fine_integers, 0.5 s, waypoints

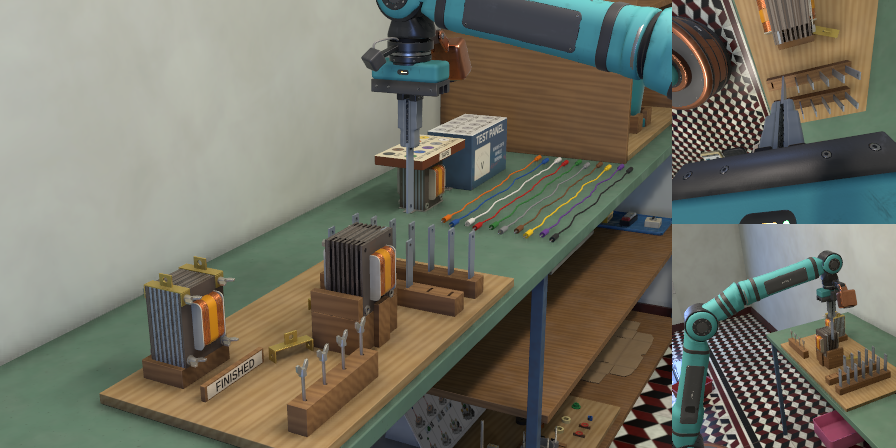R 771 40 318, 0 1 -100, 99 15 0, 3. Base. Camera -61 1214 653, 61 -73 -31, -77 -64 -3
77096,3981,31785,-20416,-23764,-152,290,0,0,0

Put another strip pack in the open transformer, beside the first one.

77662,10753,31546,-20232,-23523,-550,0,2,-11,0
